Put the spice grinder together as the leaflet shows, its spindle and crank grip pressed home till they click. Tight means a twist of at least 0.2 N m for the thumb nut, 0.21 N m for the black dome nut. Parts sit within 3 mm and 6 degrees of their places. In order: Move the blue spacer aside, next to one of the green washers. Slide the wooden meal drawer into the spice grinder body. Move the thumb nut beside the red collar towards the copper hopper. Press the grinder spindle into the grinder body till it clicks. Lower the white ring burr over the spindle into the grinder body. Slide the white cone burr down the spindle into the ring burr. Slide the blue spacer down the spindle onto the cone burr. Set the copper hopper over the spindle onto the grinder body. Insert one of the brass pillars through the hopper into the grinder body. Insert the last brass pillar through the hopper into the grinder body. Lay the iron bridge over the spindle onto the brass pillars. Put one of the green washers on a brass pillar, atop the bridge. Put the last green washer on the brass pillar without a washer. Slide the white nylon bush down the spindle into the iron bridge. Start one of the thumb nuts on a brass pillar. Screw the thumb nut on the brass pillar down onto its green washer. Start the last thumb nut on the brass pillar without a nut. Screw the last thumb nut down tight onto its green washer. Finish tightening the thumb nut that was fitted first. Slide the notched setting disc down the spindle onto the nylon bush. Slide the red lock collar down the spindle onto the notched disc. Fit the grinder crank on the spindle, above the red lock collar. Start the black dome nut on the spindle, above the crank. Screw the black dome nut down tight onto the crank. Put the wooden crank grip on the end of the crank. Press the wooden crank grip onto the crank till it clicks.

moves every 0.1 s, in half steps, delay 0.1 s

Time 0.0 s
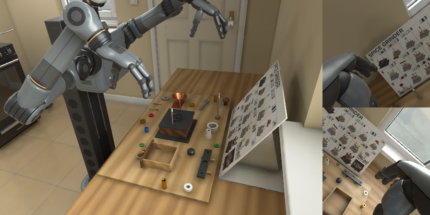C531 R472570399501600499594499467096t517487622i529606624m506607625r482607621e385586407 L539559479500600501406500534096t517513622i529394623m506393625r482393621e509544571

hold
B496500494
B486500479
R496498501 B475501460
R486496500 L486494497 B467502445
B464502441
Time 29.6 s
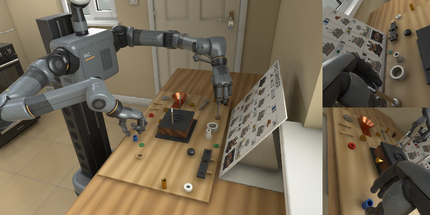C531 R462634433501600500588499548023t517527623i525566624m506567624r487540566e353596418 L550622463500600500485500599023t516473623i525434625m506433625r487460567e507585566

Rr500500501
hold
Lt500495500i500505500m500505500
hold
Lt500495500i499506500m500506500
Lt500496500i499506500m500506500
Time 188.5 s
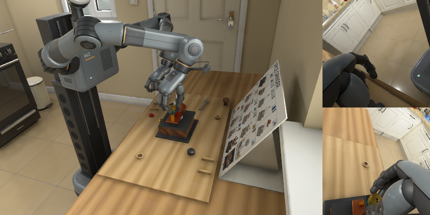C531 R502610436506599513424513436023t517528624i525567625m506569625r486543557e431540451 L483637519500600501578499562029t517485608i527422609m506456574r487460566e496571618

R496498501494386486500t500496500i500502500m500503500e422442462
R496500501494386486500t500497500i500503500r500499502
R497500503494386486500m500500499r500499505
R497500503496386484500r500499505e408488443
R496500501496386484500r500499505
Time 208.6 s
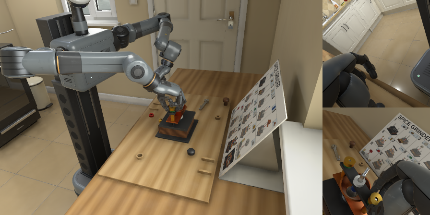C531 R501610436505599513600495502018t516530623i525565624m506565624r487541563e386551418 L483637519500600501578499562029t517485608i527422609m506456574r487460566e496571618

R501500501504586510500t502513496
R501500501504596513500t502511497i500495498m500493498r500500497e538478515
R501500501506606514500t502509498i500496499m500494498
R501500501504612516500t502508498m500495499r500501497e578472532
R501500499504614516500i500497500m500496499
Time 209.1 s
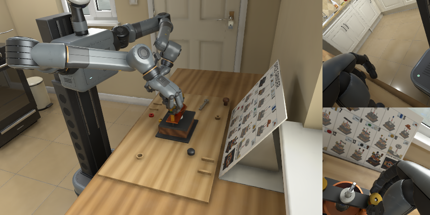C531 R501610436506599514566506425019t516529623i525564624m506564624r487541559e397546423 L483637519500600501578499562029t517485608i527422609m506456574r487460566e496571618

R501498499504614516500t501508498r500501498e597482550
R501498499506616517500t501508498i500498499m500497499r500501499e599486559
R501498499506616517500t501507498r500501499e597494564
R501498499506614517500i500499499m500498499
R500500500506614517500t502509498i500499500m500497499e585512570
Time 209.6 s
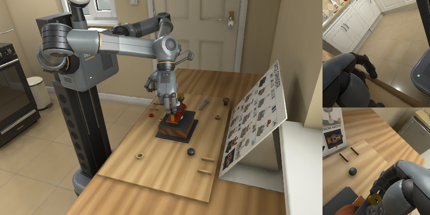C531 R502610436507599513465514407020t516527623i525564624m506564625r486543557e421544437 L483637519500600501578499562029t517485608i527422609m506456574r487460566e496571618

R499500499507614518500t502512498i500498500m500496499e584504589
R500498500507612516500t503514496i500496499m500494498e577512593
R501496501504576510500
R501496501501530504500t502510497i500497499m500495498
R499498499503506500500t502508498i500495499m500493498
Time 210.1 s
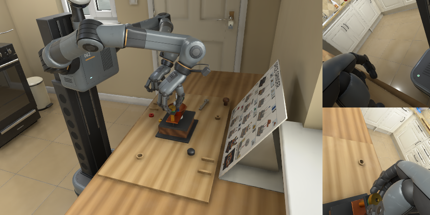C531 R502611436505599512406509467019t517530623i525565624m506566625r486543556e436547453 L483637520500600501578499562029t517485608i527422609m506456574r487460566e496571618

hold
R500498500i500496499m500494498
R500498500501494501500t501504499i500499500m500498499
R500498500501484499500t499500500i500501500m500501500
R500498500499450493500t500499500i500502500m500502500e476460493
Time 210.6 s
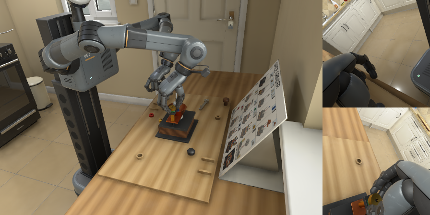C531 R502611436505599512407509465020t516528623i525565625m506566625r486543556e436546453 L483637519500600501578499562029t517485608i527422609m506456574r487460566e496571618

R500498500496412487500t500499500i500502500m500502500
R499498504494392486500t500498500i500503500m500502500
R497500506494386486500i500502500e425444462
R497500503494384486500t500499500
R497500503494384486500
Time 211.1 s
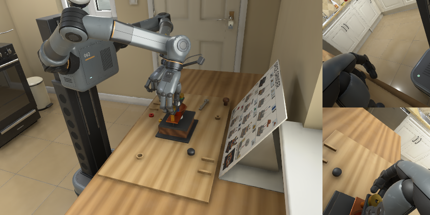C531 R502610436506599512467513407026t516526623i525568624m506569626r486543556e418532444 L483637519500600501578499562029t517485608i527422609m506456574r487460566e496571618

R497502503497386486500e406486444
R496502501497386486500t500500499
R496500501496386484500
R496502501496386484500m500501499r500499502e413530445
R496502499497398486500t500499501r500499505
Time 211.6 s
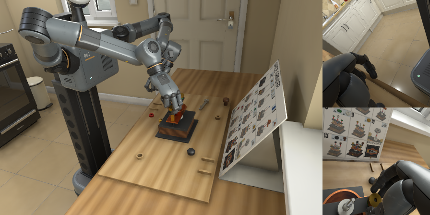C531 R501610437505599512567506426027t517525623i525568624m506569626r486543556e395534429 L483637519500600501578499562029t517485608i527422609m506456574r487460566e496571618

R499500499497412486500i500501500r500499505
R499500499497420489500r500499505
R500500497497424489500r500499505e480540472
R501500499499426490500e488564463
R500502497497426492500m500499500r500500503e498580462
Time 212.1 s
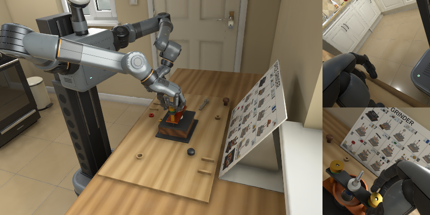C531 R501610437506599512600495496029t516524624i526569625m506570625r487541564e387545421 L483637520500600501578499562029t517485608i527422609m506456574r487460566e496571618

R499502496499420490500e511592466
R499500496499414490500r500500501
R500502497497406489500
R503500500496396487500
R501500501499406490500
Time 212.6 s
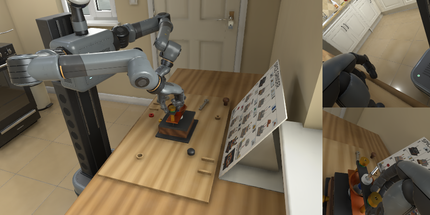C531 R501610435506599511578488562028t516524624i526569625m506569625r487541566e393561416 L483637519500600501578499562029t517485608i527422609m506456574r487460566e496571618

R499500501501444496500
R499500501501482499500
hold
hold
hold
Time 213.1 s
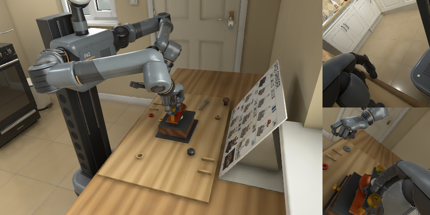C531 R501610436506599513543486589028t516524624i526569625m506569625r487541566e404567418 L483637519500600501578499562029t517485608i527422609m506456574r487460566e496571618

R500502500500508503500t500502500i500499500m500498500
R500500500501522504500t500505500i500496500m500495500
R499498501503558508500i500496500e449472489
R499500501504592513500t500501500i500499500m500499500
R497498503504596510500t501509498i500497499m500497498r500500499
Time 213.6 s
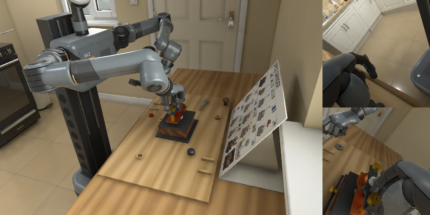C531 R501611436504599512569488572022t516528624i525566625m506565625r487541566e394562416 L483637519500600501578499562029t517485608i527422609m506456574r487460566e496571618

R497498503504586510500t502516495i499493498m500492497r500500497e446450503
R500500500504580510500t502517495i499492498m500490496
R501498501503578508500i499491498m500489496r500500497e477450514
R501498501503576508500t502514496i499492498m500491497r500500497
R501498501503578508500t502513496i499493498
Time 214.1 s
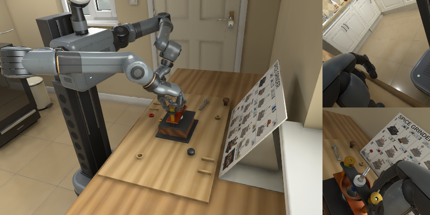C531 R501611436505599513600495502018t516530623i525565624m506565624r487541563e386550419 L483637519500600501578499562029t517485608i527422609m506456574r487460566e496571618

R500500500504586510500t502512496i500494498m500492497r500500497
R500500500506594511500t502510497i500496499m500494498
R501498501504602513500r500501497e557476522
R503498500504608516500
R503498500504614516500t501511497r500501498e592472543
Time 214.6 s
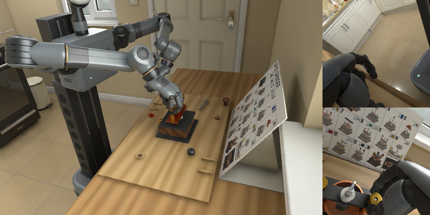C531 R501611436506599513567506426019t517529623i525565624m506565624r487541559e397545423 L483637519500600501578499562029t517485608i527422609m506456574r487460566e496571618

R501498499504616516500
R501500499506616517500e597490556
R501500499506614517500r500501499e597496564
R501498499506614517500
R500498497506616517500i500498500m500495499e584514569
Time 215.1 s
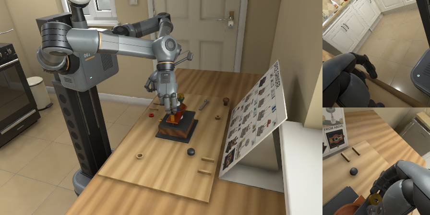C531 R502611436506599512468514406019t516528623i525564624m506564624r486542557e421543438 L483637519500600501578499562029t517485608i527422609m506456574r487460566e496571618

R500500497509616517500t502511497e581508586
R499498499507614516500m500496499e576520583
R500496500504580510500t503510498
R500498500504534504500t503509498i500499499
Rt502507499m500495498
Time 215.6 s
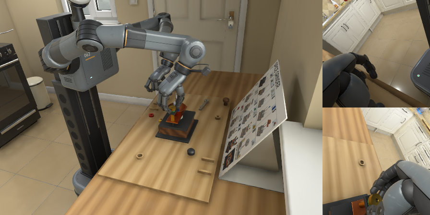C531 R502611435505599511406509467019t516529623i525565625m506566625r486543556e436547452 L483637520500600501578499562029t517485608i527422609m506456574r487460566e496571618

hold
hold
R501500501501494499500t501503499i500499500m500498499
R500500500501486499500t500500499i500500501m500501500
R500498500500456494500t500499500i500501500m500501500
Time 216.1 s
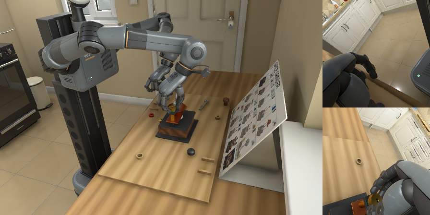C531 R502611436506599512406509466020t516529624i525565624m506566625r486543556e436547452 L483637519500600501578499562029t517485608i527422609m506456574r487460566e496571618

R501500501497416489500t500498500i500502500m500502500e453446479
R500500503494392486500t500498500i500503500m500502500
R496498504494386486500t500497500i500502500m500502500
R497498503494386486500e416456454
R499502501496386484500m500502500r500499502
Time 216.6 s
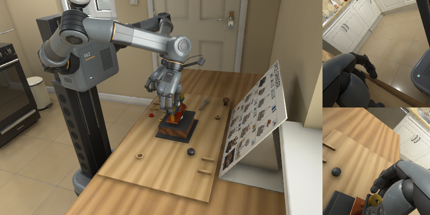C531 R502610436505599513465514407027t516525623i525568624m506569625r486543556e419534443 L483637520500600501578499562029t517485608i527422609m506456574r487460566e496571618

R497502503496386484500i500501500r500499505
R496502501496386484500m500500499r500499505e403502441
R496500501496386484500t501500500r500499505
R496500501496386484500i500501500r500499505
R497502500497396486500r500499504e429530458
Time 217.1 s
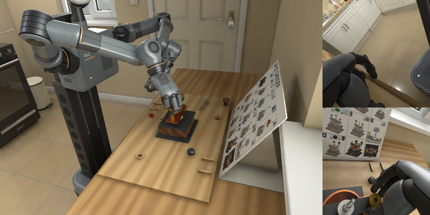C531 R501610437505599512566506425028t516524623i526569624m506570624r487541563e395536428 L483637519500600501578499562029t517485608i527422609m506456574r487460566e496571618

R497502497498410487500
R500502497497418489500r500500501
R500500497497422489500r500500501
R500500497497424489500e487556470
R500502497499426490500e497580463
